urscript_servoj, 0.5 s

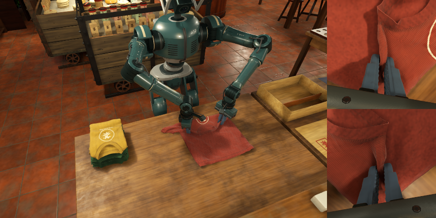R joints 96 23 -127 94 -83 48 9, 451 -84 818, 1 13 -99, 84 -54 -7, 11. L joints 95 28 -127 96 -84 49 -5, 455 117 819, 1 -13 -99, -93 -38 4, 10. Torso joints 403. Base. Camera 1132 -439 1691, -70 22 -68, 31 95 -2
servoj([1.6679, 0.3971, -2.2141, 1.6447, -1.4541, 0.8361, 0.1649]) # right
rq_move(230) # right
servoj([1.6653, 0.4946, -2.2090, 1.6678, -1.4698, 0.8489, -0.0866]) # left
rq_move(233) # left
set_torso([0.403])
set_base([0.000, 0.000, 0.0000])

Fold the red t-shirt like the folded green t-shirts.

servoj([1.6705, 0.3954, -2.2153, 1.6547, -1.4605, 0.8344, 0.1776]) # right
rq_move(246) # right
servoj([1.6649, 0.4930, -2.2100, 1.6716, -1.4746, 0.8465, -0.0784]) # left
rq_move(247) # left
set_base([0.000, 0.000, -0.0001])
